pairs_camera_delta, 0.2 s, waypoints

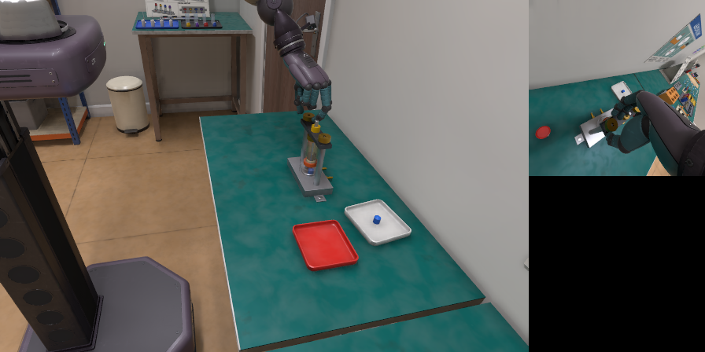R 104 -149 766, -6 80 60, 74 44 -52, 32, tips 15 23 124, 24 70 126, 6 70 126, -10 41 65, -21 40 58. Base. Camera 485, 5 -81 -59

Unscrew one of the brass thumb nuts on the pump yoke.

position x=+1 y=-4 z=+2 rotation rx=-2.3 ry=+28.8 rz=+20.6 grip=+1 thumb thumb_x=+0 thumb_y=+0 thumb_z=+0 index index_x=+0 index_y=+0 index_z=+0 middle middle_x=+0 middle_y=+0 middle_z=+0 ring ring_x=+0 ring_y=+0 ring_z=+1 little little_x=+0 little_y=-1 little_z=+1 | base forward=+0 left=+0 turn_left=+0.0
